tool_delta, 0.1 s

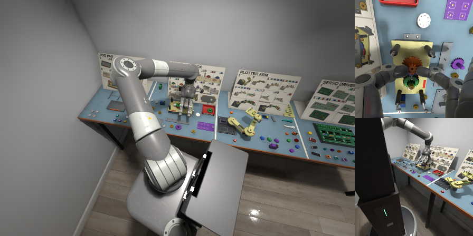R 74 779 658, -1 100 -5, -20 -5 -98, 15, tips 0 -23 158, 30 120 161, 0 15 160, -30 121 160. Base. Head -64 56. Camera 874, 0 83 56, 100 0 0

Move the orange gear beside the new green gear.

R500500500500500500485t500504498i500491507m500492496r500492506 B500500500
